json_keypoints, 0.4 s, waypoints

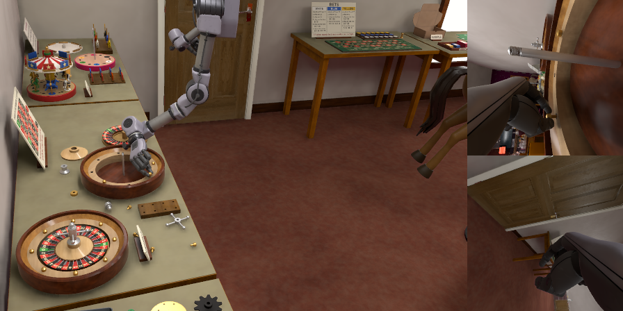R 39 -718 189, -67 -5 -74, -16 -96 22, 10, tips 15 29 124, 22 64 126, 5 44 74, -11 40 66, -27 38 59. L 261 465 68, -64 39 -67, -32 -92 -23, 1, tips 15 -35 125, 21 -58 126, 5 -44 66, -12 -42 59, -28 -40 53. Base. Camera 148 2028 1078, -12 -86 -50, -99 9 9
{"right": {"points": [119.6, -711.7, 277.6, 41.2, -703.9, 185.9, 36.3, -732.6, 192.5], "thumb": [15.3, 29.0, 124.4], "index": [21.9, 64.0, 126.1], "middle": [5.0, 43.7, 73.9], "ring": [-11.3, 40.1, 65.7], "little": [-27.1, 37.8, 59.4]}, "left": {"points": [337.7, 417.9, 148.4, 258.0, 455.2, 66.0, 264.8, 474.5, 70.9], "thumb": [15.5, -34.6, 124.8], "index": [21.4, -57.6, 125.5], "middle": [5.0, -43.8, 65.8], "ring": [-11.6, -41.9, 58.9], "little": [-27.6, -39.6, 52.5]}, "base": [0.0, 0.0, 0.000]}

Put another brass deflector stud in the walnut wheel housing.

{"right": {"points": [119.6, -711.7, 277.6, 41.2, -703.7, 185.8, 36.3, -732.7, 192.5], "thumb": [15.2, 29.0, 124.4], "index": [22.5, 64.0, 126.1], "middle": [5.0, 43.7, 73.7], "ring": [-11.5, 40.0, 65.3], "little": [-27.2, 37.9, 59.3]}, "left": {"points": [339.7, 417.9, 145.4, 260.3, 455.7, 63.2, 266.8, 474.0, 67.8], "thumb": [16.8, -40.9, 123.3], "index": [21.3, -51.3, 123.4], "middle": [5.0, -43.7, 65.9], "ring": [-11.6, -41.9, 59.0], "little": [-27.8, -39.6, 52.2]}, "base": [-0.1, 0.2, 0.000]}
